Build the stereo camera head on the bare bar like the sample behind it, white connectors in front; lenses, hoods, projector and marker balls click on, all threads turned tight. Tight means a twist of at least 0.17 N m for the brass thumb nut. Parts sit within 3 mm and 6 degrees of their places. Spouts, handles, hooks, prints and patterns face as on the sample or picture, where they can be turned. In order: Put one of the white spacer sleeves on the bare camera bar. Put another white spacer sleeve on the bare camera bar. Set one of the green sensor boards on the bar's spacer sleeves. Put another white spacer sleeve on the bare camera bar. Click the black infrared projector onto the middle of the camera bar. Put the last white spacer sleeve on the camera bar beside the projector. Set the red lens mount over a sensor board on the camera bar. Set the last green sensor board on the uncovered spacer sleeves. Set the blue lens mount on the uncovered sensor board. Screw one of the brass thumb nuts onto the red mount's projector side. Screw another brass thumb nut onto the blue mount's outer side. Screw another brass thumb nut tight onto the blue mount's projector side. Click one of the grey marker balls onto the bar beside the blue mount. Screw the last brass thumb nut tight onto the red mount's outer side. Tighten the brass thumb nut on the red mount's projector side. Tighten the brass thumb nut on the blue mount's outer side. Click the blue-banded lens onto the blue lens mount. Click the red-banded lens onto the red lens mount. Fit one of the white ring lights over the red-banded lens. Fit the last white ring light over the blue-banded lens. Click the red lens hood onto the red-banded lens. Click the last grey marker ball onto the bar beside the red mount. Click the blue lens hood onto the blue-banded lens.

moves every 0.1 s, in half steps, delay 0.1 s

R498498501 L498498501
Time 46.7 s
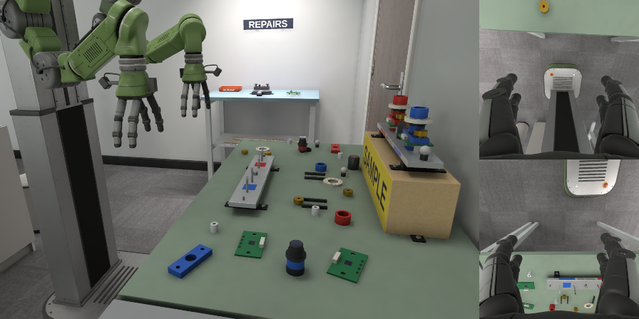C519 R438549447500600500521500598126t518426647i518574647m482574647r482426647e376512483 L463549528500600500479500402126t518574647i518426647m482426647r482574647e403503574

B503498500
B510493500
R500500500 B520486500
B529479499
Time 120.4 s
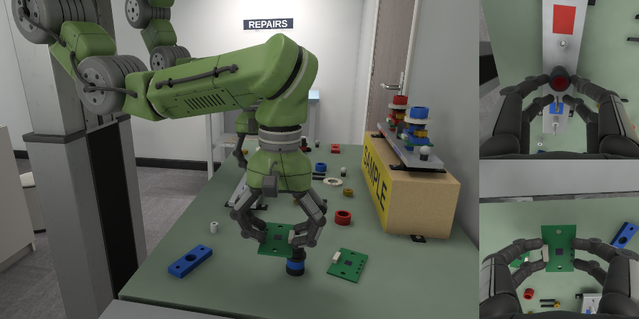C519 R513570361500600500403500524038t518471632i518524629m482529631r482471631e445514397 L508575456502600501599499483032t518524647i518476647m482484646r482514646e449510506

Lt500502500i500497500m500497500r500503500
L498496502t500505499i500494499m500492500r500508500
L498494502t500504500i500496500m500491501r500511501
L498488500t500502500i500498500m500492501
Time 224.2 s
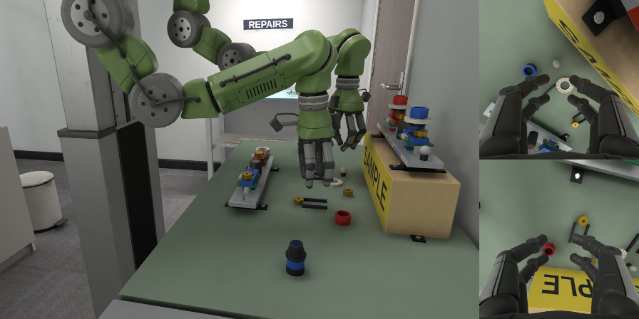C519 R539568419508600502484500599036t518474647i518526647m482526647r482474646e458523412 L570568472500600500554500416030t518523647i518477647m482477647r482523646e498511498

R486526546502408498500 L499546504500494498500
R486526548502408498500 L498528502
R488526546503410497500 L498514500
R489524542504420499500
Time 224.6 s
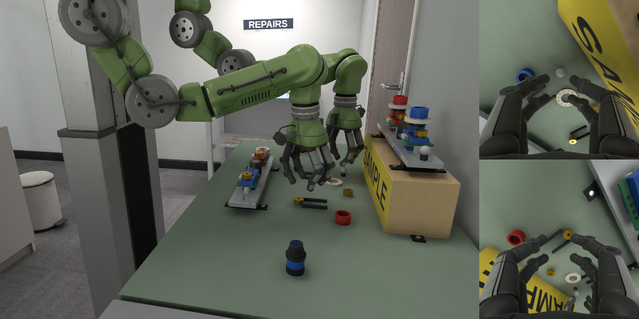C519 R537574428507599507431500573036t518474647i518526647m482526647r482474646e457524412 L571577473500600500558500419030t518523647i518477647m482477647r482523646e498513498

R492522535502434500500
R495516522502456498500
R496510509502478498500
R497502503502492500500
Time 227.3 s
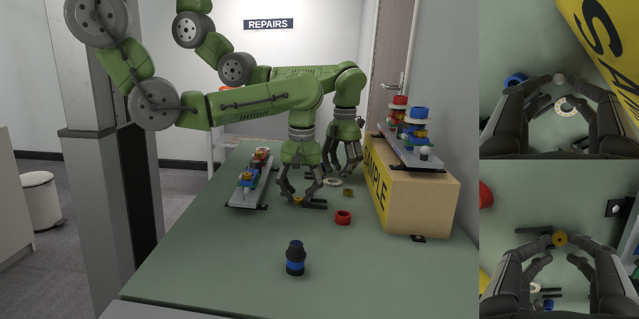C519 R535586435504599512404500528021t518483647i518520647m482519647r482482646e457525412 L571584472500600500558500419019t518518647i518483647m482481647r482518646e498515498

Rt500511495i500484494m500486494r500515494 Lt500499500m500501500r500499500
Rt500513495i500482493m500484494r500516493 Lt500495498i500509496m500507497r500493497
Ri500482493 Lt500490496i500517493m500514494r500487495
Rm500494498r500506498 Lt500486494i500520491m500518492r500483493
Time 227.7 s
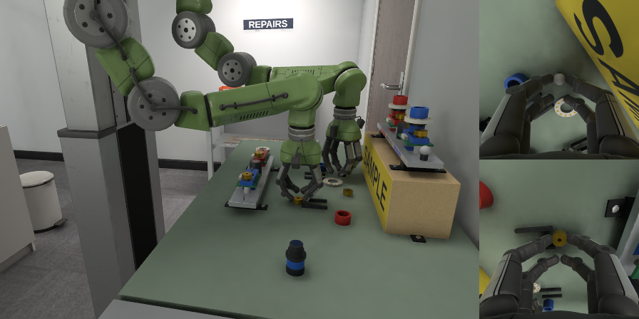C519 R535586435504599512404500528018t518484646i518518646m482507642r482495642e457525412 L571584472500600500558500419015t518516647i518485647m482487645r482513645e498515498

Rt500511496i500485494m500497499r500503499
Rt500509497i500487495m500499500r500501500 Lt500485494i500520492m500510496r500490496
Rt500507498i500490497m500502501r500499501 Lm500509496r500491496
R498490498t500506498i500491497m500503501r500498501 L498490500
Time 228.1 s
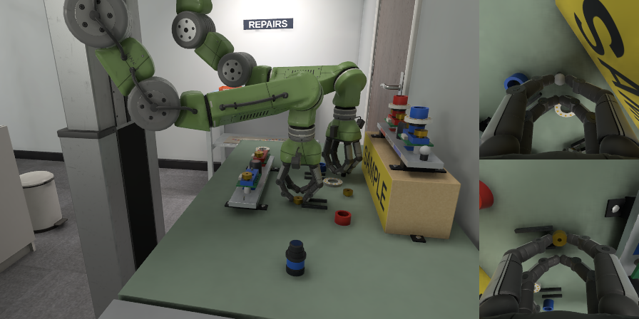C519 R535586435504599512404500528018t518484646i518518646m482507642r482494642e457525412 L571584472500600500558500419013t518515646i518486646m482494643r482506643e498515498

R498478498t500505498i500493498m500504501r500497501 L498476498t500487495i500519492m500508497r500492497
R497456495t500504499i500495499m500504502r500495502 L490450494500498500500t500488495i500518492m500507497r500493497
R494436483m500504502 L480424486i500517493m500506498r500494498
R491432459m500502501 L456414471500496500500t500489496i500515494m500504498r500496498
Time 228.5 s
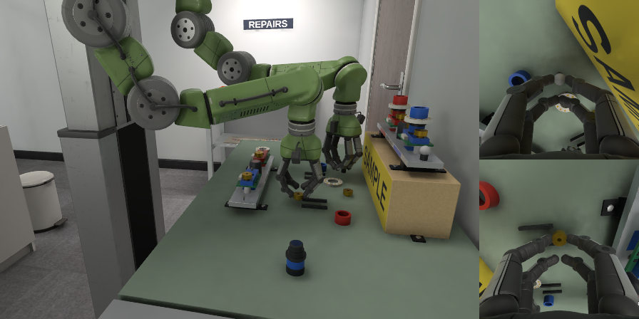C519 R535579434504599512404500528020t518483647i518519646m482512644r482490644e457523412 L570577471500600500559500419013t518515646i518486647m482494643r482506643e496513498

R485444434 L432418454500494500500t500490496
R481466410t500503499i500496499m500502501r500498501 L412442436500492502500t500491497i500514495m500503499r500497499
R478486394m500503501r500497501 L401468426500490502500i500513495m500502499r500498499
R478498386t500502499i500497499 L394488424500488502500i500512495
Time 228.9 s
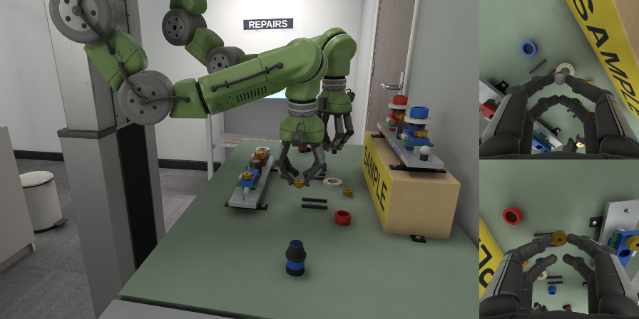C519 R533569422504599512404501528020t518483647i518519647m482513645r482488645e454522411 L558563463501600500562499421013t518515647i518486647m482494643r482507643e489511498

R478500386m500503500r500498500 L394496424498488500500t500491497i500512496m500501500
R478500386m500501500 L395500426498490500500t500492497i500511496r500499500
R476500385t500504499i500494498m500498499r500502499 L395500426498490502500i500510496m500501500
R476500385t500507498i500490497m500493498r500506498 L395500426498488502500t500493497m500500499r500501500
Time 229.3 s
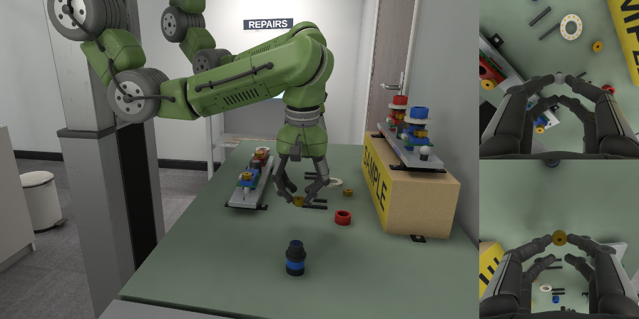C519 R528569395504599513404500528020t518483647i518519647m482516646r482486645e453520410 L533562444502600500568499427014t518515647i518486647m482493644r482507644e479513499

R478500384t500509497i500488496m500492497r500508497 L392500424498488500500i500509497m500499500
R478500386t500508497i500489496r500506498 L392502424498490500500t500494498i500508497r500501500
R478500384t500506498i500491497m500499500r500501500 L397502427498490500500t500492497i500511496m500501500r500498499
R476500386t500504499i500494498m500504502r500496502 L408502437498490502500t500491497i500513495m500504499r500496499
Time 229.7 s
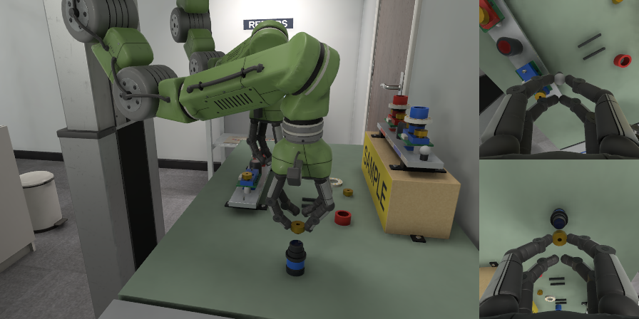C519 R523569371504599513404500528019t518484647i518519646m482509643r482493643e459518404 L511562428502600500574498433014t518516647i518485647m482492644r482508644e477515496

R477500390t500503499i500495498m500505502r500495502 L424506448498492502500t500490496r500496498
R480498404t500502499i500496499m500505502r500495502 L449526466r500497499
R483498426i500497499m500504501r500496501 L474546485498498500500t500492497i500512496m500502499r500498499
R490498455t500502499i500498499m500504501r500497501 L489546496i500511496m500501500r500499500
